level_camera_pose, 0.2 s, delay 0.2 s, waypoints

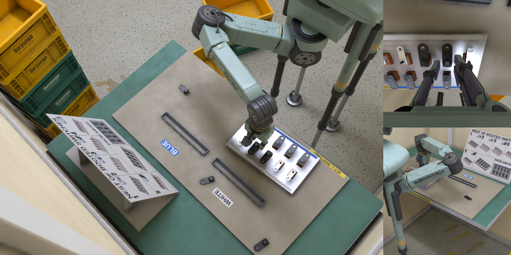R 125 1309 571, 0 100 0, -75 0 67, 31. Base. Camera 1376, -7 90 44, 100 8 0
R531827393500600500425500567031 B500500500

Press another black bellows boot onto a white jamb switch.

R524822400500600500438500579031
